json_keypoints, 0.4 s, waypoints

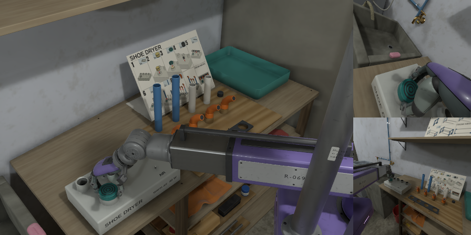R 70 714 109, 0 -1 -100, 6 100 -1, 57, tips 15 10 122, 25 81 123, 6 81 123, -7 29 65, -17 31 56. Base. Camera -578 339 918, 78 19 -60, 23 -97 0
{"arm": {"points": [69.1, 714.3, 229.0, 67.4, 675.3, 109.2, 71.7, 752.0, 108.8], "thumb": [14.7, 9.5, 122.3], "index": [25.0, 81.4, 122.7], "middle": [5.6, 81.4, 122.7], "ring": [-7.4, 28.7, 64.7], "little": [-16.7, 30.9, 56.5]}, "base": [0.0, 0.0, 0.000]}

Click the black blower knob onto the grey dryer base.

{"arm": {"points": [76.6, 711.4, 256.0, 74.6, 665.8, 136.2, 79.7, 755.6, 135.8], "thumb": [14.6, 5.4, 122.4], "index": [24.2, 89.5, 122.7], "middle": [5.8, 89.2, 122.8], "ring": [-8.1, 29.4, 74.8], "little": [-18.1, 31.8, 64.7]}}
